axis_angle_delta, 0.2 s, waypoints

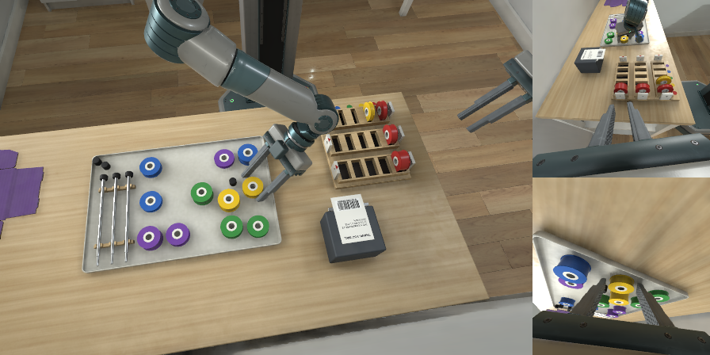R 683 -215 22, 22 -63 -74, 94 33 0, 69. L 682 314 166, 9 -66 -74, -99 -12 -1, 28. Base. Camera 1021 -265 786, -42 10 -90, 20 98 2

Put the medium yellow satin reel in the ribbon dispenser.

right position: 0.1 0.0 0.0; gripper: 2.1
left position: 0.0 0.0 0.0
base: 0.0 0.0 0.0
